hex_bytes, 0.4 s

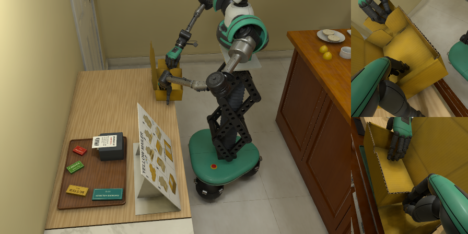R -6 1191 1807, -8 99 -14, -65 -16 -74, 0, tips 14 43 123, 21 51 126, 4 49 125, -13 51 121, -28 53 110. L -39 1226 1562, -1 100 -6, 1 -6 -100, 96, tips 15 12 123, 21 -104 125, 4 -107 125, -13 -107 121, -28 -104 102. Base. Camera 2126, 0 66 75, 100 0 0

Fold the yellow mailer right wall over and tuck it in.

96B94F85580195080FFFF800800800800800800800800800800800800800800800800800800800800800000800800800800800800800800800800800800800800800800800800
